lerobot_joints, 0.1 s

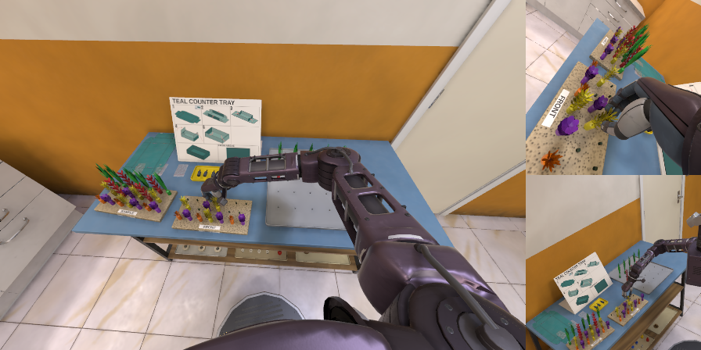R joints 73 20 -97 90 61 -42 20, 494 85 107, 0 0 -100, 51 86 0, 14, tips 13 26 104, 20 53 105, 5 52 105, -8 36 47, -18 35 42. Torso joints 730. Base. Head -12 50. Camera 127 -17 647, 63 -13 -77, -20 -98 0
{"j1.pos": 72.5, "j2.pos": 19.6, "j3.pos": -96.7, "j4.pos": 90.3, "j5.pos": 60.5, "j6.pos": -42.5, "j7.pos": 20.5, "grip.pos": 17, "thumb_x.pos": 12.6, "thumb_y.pos": 26.0, "thumb_z.pos": 104.3, "index_x.pos": 20.0, "index_y.pos": 52.6, "index_z.pos": 105.3, "middle_x.pos": 4.8, "middle_y.pos": 52.0, "middle_z.pos": 105.5, "ring_x.pos": -8.3, "ring_y.pos": 35.7, "ring_z.pos": 46.8, "little_x.pos": -18.5, "little_y.pos": 35.5, "little_z.pos": 42.3, "t1.pos": 730.3, "forward.pos": 0.0, "left.pos": 0.0, "turn_left.pos": 0.0, "pan.pos": -11.6, "tilt.pos": 50.0}

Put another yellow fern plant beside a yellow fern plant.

{"j1.pos": 71.7, "j2.pos": 19.3, "j3.pos": -96.9, "j4.pos": 89.2, "j5.pos": 60.2, "j6.pos": -41.8, "j7.pos": 20.0, "grip.pos": 0, "thumb_x.pos": 13.5, "thumb_y.pos": 35.5, "thumb_z.pos": 102.3, "index_x.pos": 19.6, "index_y.pos": 48.2, "index_z.pos": 104.0, "middle_x.pos": 4.7, "middle_y.pos": 47.1, "middle_z.pos": 103.5, "ring_x.pos": -8.5, "ring_y.pos": 35.0, "ring_z.pos": 47.2, "little_x.pos": -18.2, "little_y.pos": 35.5, "little_z.pos": 42.3, "t1.pos": 730.3, "forward.pos": 0.0, "left.pos": 0.0, "turn_left.pos": 0.0, "pan.pos": -11.6, "tilt.pos": 50.0}
